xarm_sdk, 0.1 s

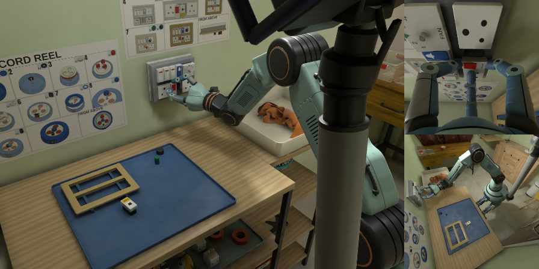R 720 -24 185, 95 30 1, -14 47 -87, 30, tips 0 -26 145, 24 23 146, -8 4 139. Base. Camera -199 530 663, 68 -51 -53, -59 -81 1
arm.set_servo_cartesian([719.8, -23.6, 184.9, -89.2, 29.5, -71.9])
arm.set_gripper_position(179)
arm.move_thumb(0.0, -26.1, 145.0)
arm.move_index(24.3, 23.0, 145.6)
arm.move_middle(-8.2, 4.4, 139.5)
base.move(0.0, 0.0, 0.0)

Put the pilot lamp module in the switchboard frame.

arm.set_servo_cartesian([723.1, -21.1, 180.8, -89.3, 30.3, -71.5])
arm.set_gripper_position(92)
arm.move_thumb(0.0, -20.1, 143.0)
arm.move_index(15.3, 14.0, 142.6)
arm.move_middle(-7.5, 4.4, 139.1)
base.move(0.1, 0.0, 0.0)
